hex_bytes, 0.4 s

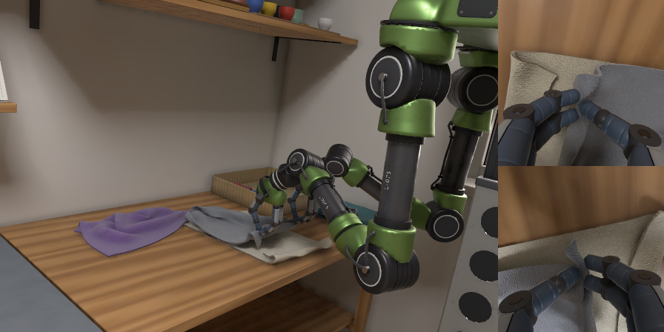R 216 460 1318, -11 99 10, 69 15 -71, 2, tips 0 -9 143, 12 11 146, -12 9 144. L 97 460 1187, -11 99 10, -83 -15 54, 0, tips 0 7 143, 12 -10 146, -12 -9 145. Base. Camera 533, 3 23 97, 99 -13 0

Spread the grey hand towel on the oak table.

7FE7FA80B7F4802806FFF8008008008008008008008008007FF805804800800800FFF800800800800800800800800800800800800
